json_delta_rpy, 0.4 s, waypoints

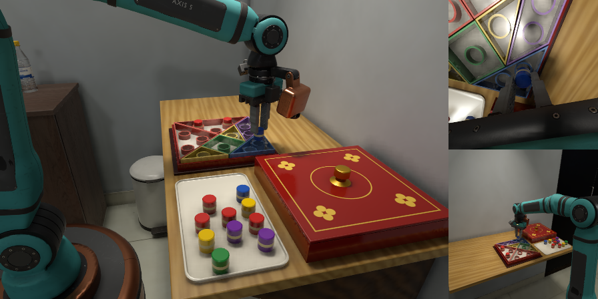R 655 96 74, 0 0 -100, 80 60 0, 26. Camera 499 -579 366, 8 88 -46, 100 -10 0

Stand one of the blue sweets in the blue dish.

{"arm": {"position": {"x": 0.6, "y": -0.6, "z": -24.9}, "grip": 0.21}}
